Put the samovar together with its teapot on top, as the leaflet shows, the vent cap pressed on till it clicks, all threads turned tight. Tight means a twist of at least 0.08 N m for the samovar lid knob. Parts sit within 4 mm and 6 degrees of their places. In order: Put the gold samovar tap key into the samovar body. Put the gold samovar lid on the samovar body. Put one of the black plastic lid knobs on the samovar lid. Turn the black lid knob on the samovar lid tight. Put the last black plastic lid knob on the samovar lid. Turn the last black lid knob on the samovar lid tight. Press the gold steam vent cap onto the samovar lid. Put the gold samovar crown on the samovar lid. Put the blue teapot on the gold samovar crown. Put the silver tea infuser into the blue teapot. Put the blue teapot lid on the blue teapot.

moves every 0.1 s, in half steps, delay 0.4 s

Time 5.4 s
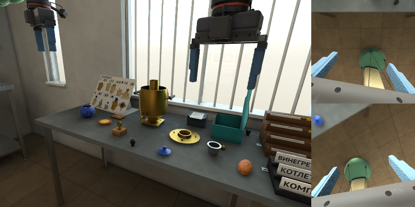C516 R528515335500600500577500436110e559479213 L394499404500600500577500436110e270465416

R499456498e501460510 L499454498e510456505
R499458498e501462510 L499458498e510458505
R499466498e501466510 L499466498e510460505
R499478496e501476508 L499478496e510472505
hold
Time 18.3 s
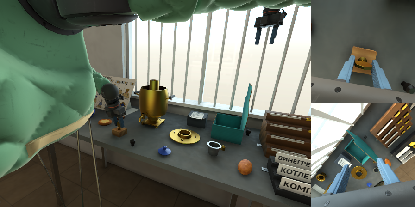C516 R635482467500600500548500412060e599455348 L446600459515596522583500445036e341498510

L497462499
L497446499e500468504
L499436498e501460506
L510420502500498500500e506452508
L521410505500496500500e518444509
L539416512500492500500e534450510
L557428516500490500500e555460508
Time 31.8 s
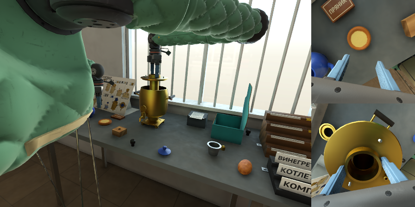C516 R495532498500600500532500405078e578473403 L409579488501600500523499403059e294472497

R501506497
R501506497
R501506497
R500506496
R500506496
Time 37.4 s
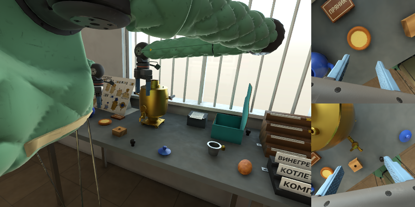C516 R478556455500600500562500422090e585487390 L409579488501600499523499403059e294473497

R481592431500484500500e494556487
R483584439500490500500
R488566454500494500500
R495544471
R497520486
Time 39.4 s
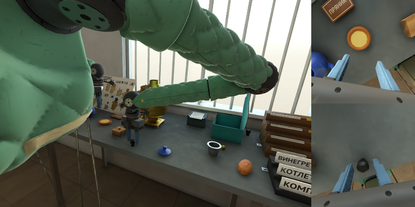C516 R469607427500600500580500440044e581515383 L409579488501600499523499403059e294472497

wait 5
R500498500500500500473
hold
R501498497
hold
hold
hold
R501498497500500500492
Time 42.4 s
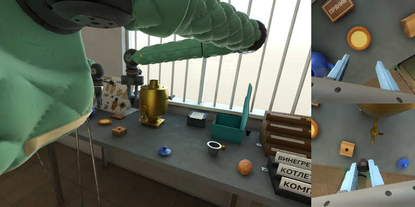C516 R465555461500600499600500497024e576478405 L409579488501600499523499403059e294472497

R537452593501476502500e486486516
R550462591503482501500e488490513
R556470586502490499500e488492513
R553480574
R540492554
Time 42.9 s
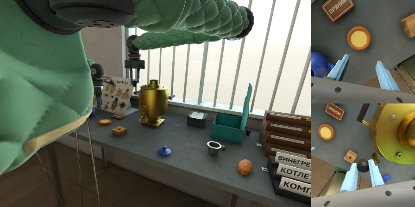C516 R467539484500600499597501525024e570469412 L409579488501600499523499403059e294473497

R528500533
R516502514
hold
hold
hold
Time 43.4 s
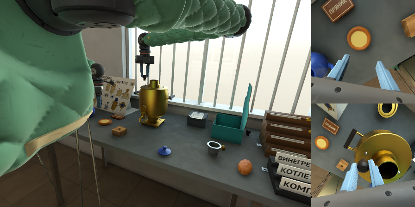C516 R480534505500600499595501532024e568466414 L409579488501600499523499403059e294473497

hold
R499502498
R499506498
R501508497
R501508497
R500508496
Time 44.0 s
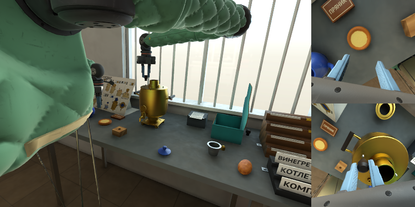C516 R481534505500600500595500531024e568467414 L409579488501600500523499403059e294473497

R500508496
R501508497
R501506497
R501508497
R501508497
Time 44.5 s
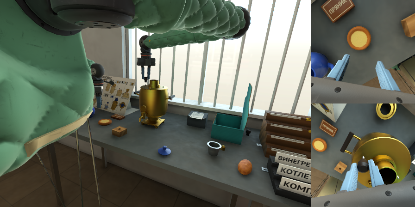C516 R481537505500600500595500531024e568468414 L409579488501600499523499403059e294473497

R501508497
R501508497
R500506496
R500504496
hold
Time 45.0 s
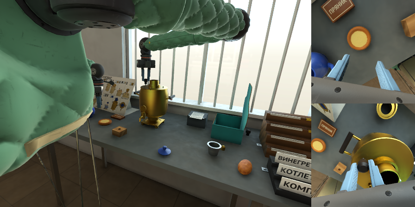C516 R481540505500600500595500531024e568470415 L409579488501600499523499403059e294473497

R501500497
hold
hold
R501498497501546502500
R501498497501592502500e493508508
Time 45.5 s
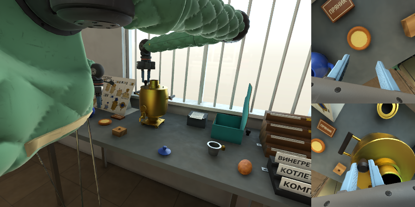C516 R481542505500600500595500531024e568471415 L409579488501600500523499403059e294473497

R500498496500608500500
R500498496500610500500
R500498496501610502500e496506504 L501498497
R501498497500610500500
R501498497500608500500
R501498497500610500500
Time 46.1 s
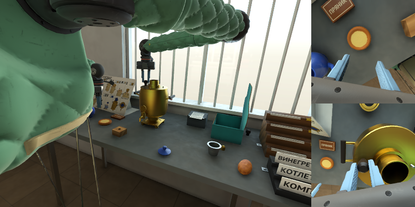C516 R481542505500600500597500477024e568471415 L409579488501600500523499403059e294472497

R500500496500610500500
R500500496502610499500
R500500496500610500500e493506508
R501500497500608500500
R501500497500610500500
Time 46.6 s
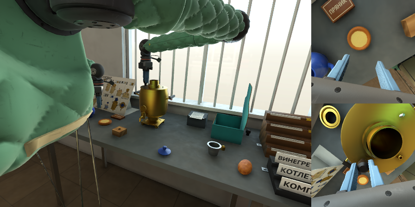C516 R481542505500600500520500402024e568471415 L409579488501600499523499403059e294473497

R503500496500608500500
R503500496500610500500e491504509
R503500496500612500500
R503500496500608500500
R503500496500610500500
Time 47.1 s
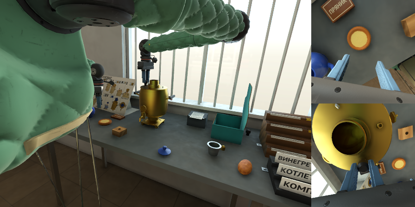C516 R481542505500600500433500426024e568471415 L409579488501600500523499403059e295472498

R503500496500610500500
R503500496500610500500e491506509
R503500496500608500500
R503500496500608500500
R503500496500610500500
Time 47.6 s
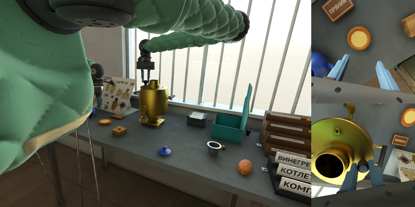C516 R480542505500600500402500520024e568471415 L409579488501600499523499403059e294472498

R503500496500608500500e493506508
R502500495500610500500
R502500495500600500500
R503500496500564500500
hold
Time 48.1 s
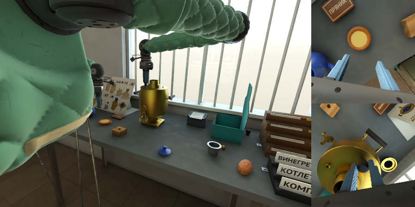C516 R480543505500600500479500598024e568471414 L409579488501600499523499403059e294472498

hold
hold
R501498497
hold
hold
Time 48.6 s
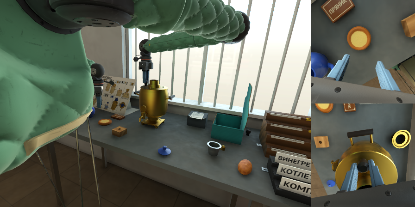C516 R481543505500600500537500593024e568472414 L409579488501600499523499403059e295472498

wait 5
R501498497500456500511
R501500497500412500500
R501500497500392500500
R501496497500390500500
R501496497500392500500e492502511
R501496497500390500500
R501496497500390500500
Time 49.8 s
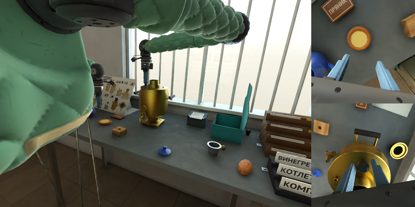C516 R481543505500600500495500600035e568472414 L409579488501600499523499403059e294472498

R501496497500392500500
R501496497501390502500e495504507
R501498497501392502500
R501498497500390500500
R500498496500390500500
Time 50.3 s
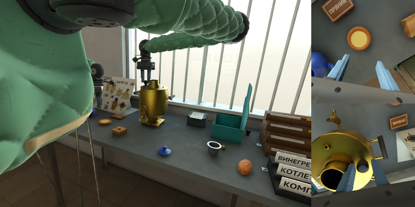C516 R481543505501600499407501536035e568472415 L409579488501600500523499403059e294472497

R501496497500390500500e495504507
R501496497501390502500
R501496497501390502500
R500498496500390500500e495506507
R501498497502390499500
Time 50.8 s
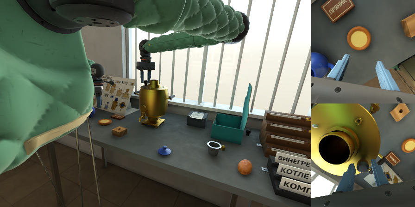C516 R481543505500600500421500438035e568472415 L409579488501600499523499403059e295472498

R501496497500392500500
R501496497500392500500e491502509
R501496497500392500500
R501498497500390500500
R500498496500388500500
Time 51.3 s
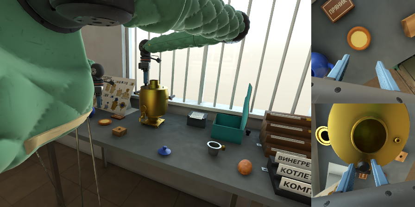C516 R481543505500600500504500400035e568471414 L409579488501600500523499403059e295472498

R502498495500390500500
R503496496500390500500e493506508
R501496497500392500500
R501496497500388500500
R501498497500388500500
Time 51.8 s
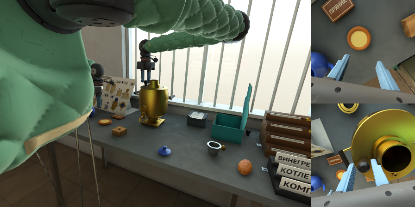C516 R480543505500600500588500453035e568471414 L409579488501600499523499403059e294472498

R501498497500420500500e491502509 Le507502505
R501498497500464500500
hold
R500496496
R500498496500500500500
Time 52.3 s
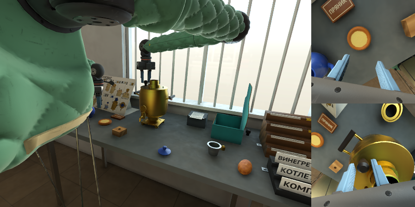C516 R481543505500600500587500550035e568471414 L409579488501600499523499403059e295472498

hold
R501498497500500500483
hold
hold
hold
R501496497500510500500
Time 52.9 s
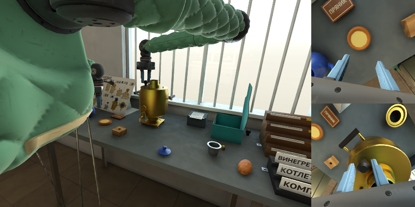C516 R481543505500600500582500557035e568471415 L409579488501600500523499403059e295472498

R501496497500550500493
R500496496500588500504
R500496496500604500500
R501496497500606500500e493506508
R501496497500606500500
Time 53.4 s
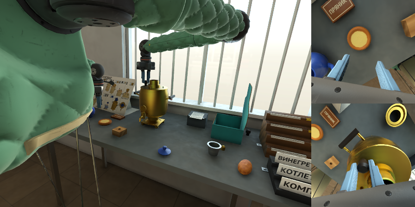C516 R481543505500600499586500551025e568471415 L409579488501600499523499403059e295472498

R501496497500604500500
R501496497500604500500
R501496497500606500500e495506507
R500496496500606500500
R500496496500604500500
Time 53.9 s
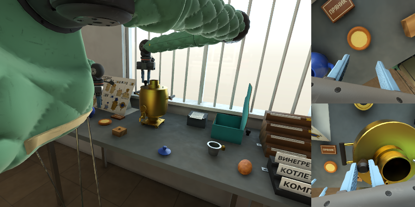C516 R481543505500600500594500465025e568471414 L409579488501600500523499403059e295472498

R501496497500606500500e495506507
R501496497500606500500
R501496497500606500500
R501496497500604500500
R501496497500606500500e494504510
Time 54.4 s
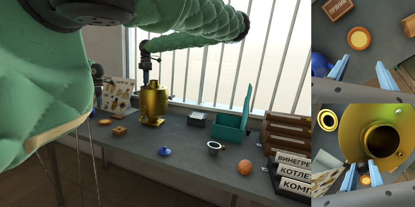C516 R481543505500600500522500402025e568472414 L409579488501600499523499403059e295472498

R500496496500606500500
R500496496500608500500
R501498497500606500500
R501496497500606500500e494506510
R501496497500606500500
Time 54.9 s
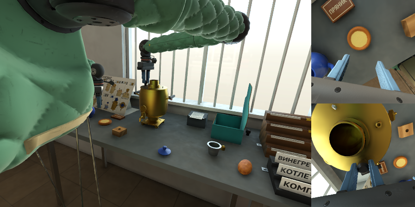C516 R481543505500600500423500437025e568471414 L409579488501600499523499403059e295472498

R501496497500608500500
R503496496500604500500e493506508
R502498495500604500500
R500498496500606500500
R500498496500606500500
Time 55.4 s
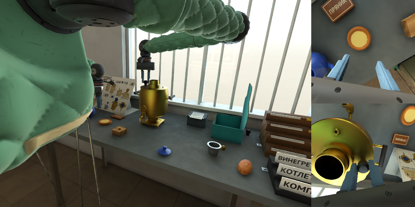C516 R481543505500600500406500533025e568472415 L409579488501600499523499403059e295472498

R501498497500604500500e493508508
R501498497500606500500
R501498497500606500500
R501498497500582500500e493506508
R501496497500536500500
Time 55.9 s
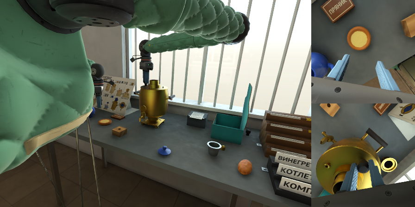C516 R481543505500600500477500597025e568472414 L409579488501600500523499403059e295472498

R500496496500510500500
hold
hold
R501496497500492500510
R501496497500456500500
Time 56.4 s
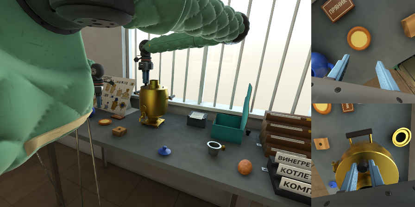C516 R481543505500600500542500591025e568472415 L409579488501600499523499403059e295472498

R501498497500416500500
R501498497500398500500
R501498497500394500500e493502508
R501498497500394500500
R501496497500394500500
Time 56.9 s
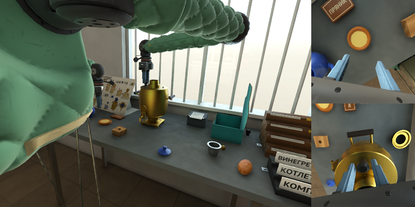C516 R481543505500600500529500596035e568472415 L409579488501600500523499403059e295472498

R500496496500392500500
R500496496500394500500
R501498497500396500500e495504507
R501498497501394502500
R501496497501394502500
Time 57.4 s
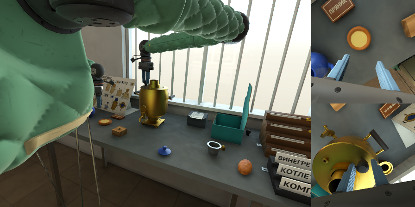C516 R481543505500600500428501570035e568472415 L409579488501600499523499403059e295472498

R503496496500394500500
R501496497500396500500e495502507
R501498497500396500500
R501498497500394500500
R500498496500394500500
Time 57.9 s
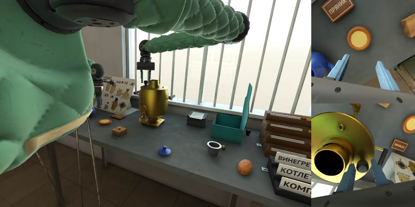C516 R481543505500600500403500477035e568472414 L409579488501600499523499403059e295472498

R501496497500394500500e495504507
R501496497500394500500
R501496497501396502500
R500498496501394502500
R501498497500392500500e494504510
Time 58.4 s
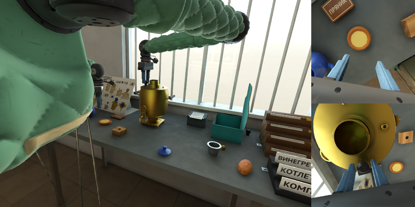C516 R481543505500600500468500405035e568471415 L409579488501600499523499403059e295472498

R501496497500394500500
R501496497500394500500
R501498497500394500500
R501498497500394500500e492504511
R500498496500396500500
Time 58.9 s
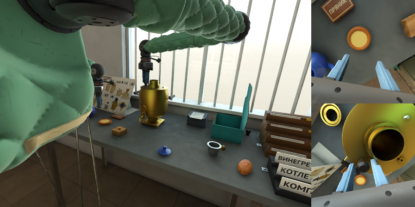C516 R481543505500600500554500416035e568471414 L409579488501600500523499403059e295472498

R500496496500394500500
R501496497500392500500
R501496497502414499500
R501498497502456499500
R501498497500488500500
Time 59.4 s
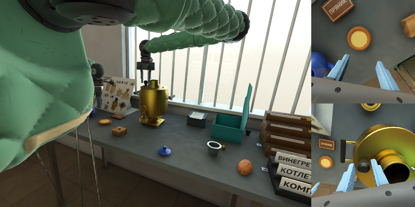C516 R481543505500600500600500500035e568471415 L409579488501600500523499403059e295471498

hold
hold
hold
hold
R502496495
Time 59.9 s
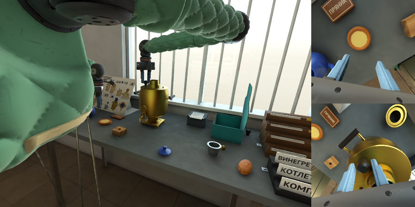C516 R481543505500600500582500557035e568471415 L409579488501600500523499403059e295472498

hold
hold
hold
R501496497500500500483
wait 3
R500498496500520500500
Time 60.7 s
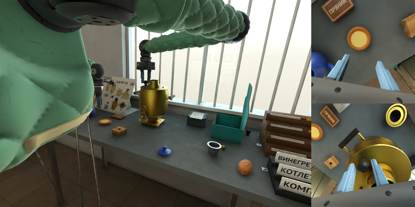C516 R481543505500600500582500557035e568471414 L409579488501600500523499403059e295472498

R500498496500562500500e493502508 Le507502505
R500498496500594500504
R500498496500604500500
R501498497500604500500
R501498497500604500500e495506507
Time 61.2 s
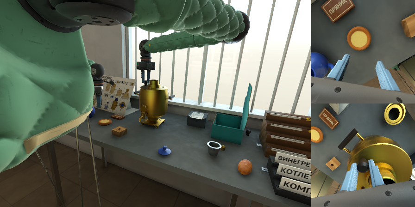C516 R481543505500600500593500537025e568471415 L409579488501600499523499403059e295471498

R501498497502604499500
R501498497502608499500
R501498497500606500500
R501498497500606500500e495506507
R501498497500606500500
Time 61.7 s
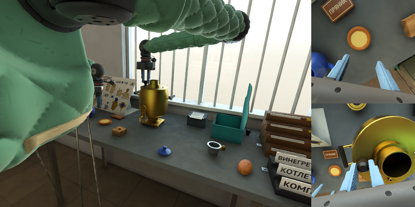C516 R481543505500600500587500451025e568471414 L409579488501600500523499403059e295471498

R501498497500608500500
R501498497500608500500e495508507
R501498497500604500500
R501498497500604500500
R501498497500606500500
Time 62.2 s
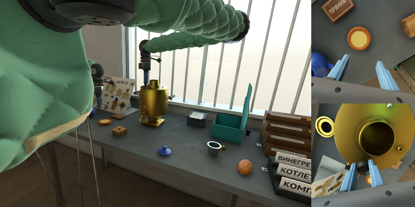C516 R481543505500600500494500400025e568472414 L409579488501600499523499403059e295472498

R501498497502606499500e495506507
R501498497502604499500
R501498497500608500500
R503498496500606500500e495506507
R503498496500606500500
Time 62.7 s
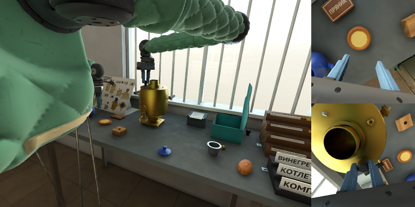C516 R481543505500600500413500450025e568472414 L409579488501600499523499403059e295472498

R500498496500606500500
R500498496500608500500
R501498497500606500500e492504511
R501498497500604500500
R501498497500604500500
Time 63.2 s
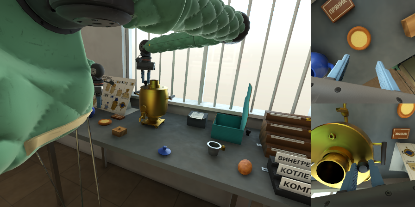C516 R481543505500600500407500538025e568472414 L409579488501600499523499403059e295472498

R500498496500604500500
R500498496500604500500
R500498496500602500500e493506508
R501498497500572500500
hold
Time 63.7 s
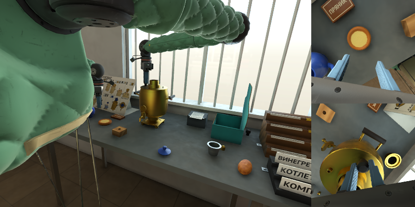C516 R481543505500600500483500599025e568472414 L409579488501600499523499403059e295472498

R500498496500506500500
hold
hold
R501498497500452500510
R501498497500406500500
